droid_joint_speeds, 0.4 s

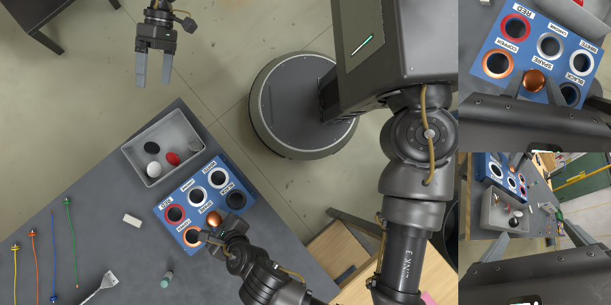R joints 94 24 -115 103 3 -2 -169, 564 71 209, 22 91 -36, 29 29 91, 110. L joints 75 82 -92 116 -46 -4 -101, 454 428 60, 38 -33 -87, -65 -76 0, 46. Torso joints 707. Camera 402 293 940, 0 -5 -100, -100 7 0

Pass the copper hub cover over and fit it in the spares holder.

[-0.01, 0.00, 0.00, -0.01, 0.00, 0.01, -0.01, 0.00, 0.00, 0.00, 0.00, 0.00, 0.00, 0.00, 0.00, 0.67, 0.000]
